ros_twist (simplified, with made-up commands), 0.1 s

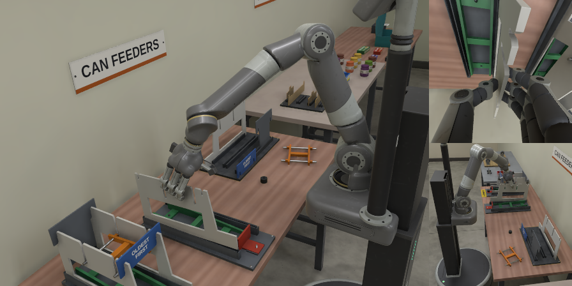R 516 374 1019, 37 13 -92, -13 99 9, 0, tips 0 -15 175, 30 9 177, 0 9 178, -30 8 177. Base. Camera -256 1161 1748, 54 -70 -46, -81 -58 -7

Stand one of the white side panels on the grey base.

twist: {linear: {x: 0.001, y: -0.003, z: -0.014}, angular: {x: 0.00, y: 0.00, z: 0.00}}
gripper: {position: 0.000}
thumb: {thumb_x: 0.000, thumb_y: 0.000, thumb_z: 0.000}
index: {index_x: 0.000, index_y: 0.000, index_z: 0.000}
middle: {middle_x: 0.000, middle_y: 0.000, middle_z: 0.000}
ring: {ring_x: 0.000, ring_y: 0.000, ring_z: 0.000}
cmd_vel: {linear: {x: 0.000, y: 0.000}, angular: {z: 0.00}}
